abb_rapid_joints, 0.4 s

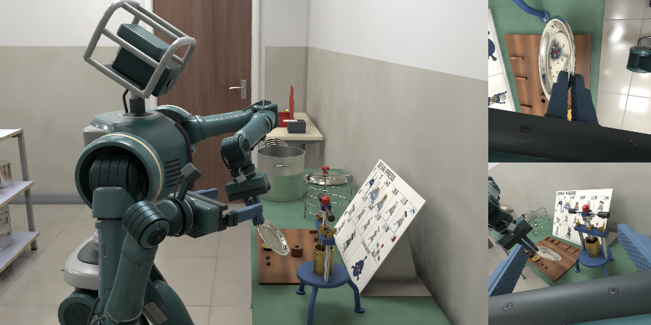R joints 2 22 57 139 -68 93 -21, 301 -278 338, 60 79 -7, 80 -61 -3, 110. L joints 99 29 -97 136 -105 85 8, 329 60 168, 30 -5 -95, -94 16 -31, 6. Torso joints 377. Base. Camera 406 -1171 655, -9 96 -26, 100 9 0
T_ROB_R: MoveAbsJ [2.2,21.9,57.1,139.5,-67.5,92.8,-21.0], vmax, fine, tool0;
T_ROB_R: g_MoveTo 110.0;
T_ROB_L: MoveAbsJ [98.7,29.1,-97.2,135.6,-104.7,84.7,7.9], vmax, fine, tool0;
T_ROB_L: g_MoveTo 6.3;
Set_torso [376.8];
Set_base [0.0,0.0,0.0];

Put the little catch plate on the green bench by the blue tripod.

T_ROB_L: MoveAbsJ [96.5,12.8,-96.5,126.7,-105.4,86.6,15.1], vmax, fine, tool0;
T_ROB_L: g_MoveTo 3.7;
Set_base [0.0,0.2,0.0];
